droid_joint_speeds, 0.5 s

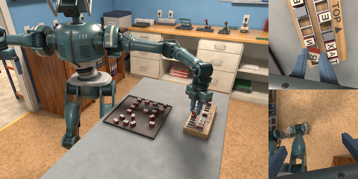R joints 110 85 -84 138 -69 106 -124, 271 -310 1076, 0 0 -100, 0 -100 0, 110. L joints 55 83 -52 67 -95 93 110, 377 645 956, -1 0 -100, 79 62 -1, 23. Torso joints 402. Base. Camera 1123 431 1488, -86 -8 -50, -9 100 -1

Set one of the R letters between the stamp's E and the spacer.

[0.00, 0.00, 0.00, 0.00, 0.00, 0.00, 0.00, 0.00, 0.02, -0.06, 0.03, -0.39, -0.07, -0.02, 0.49, 0.87, 0.000, 0.000, 0.000, 0.000]
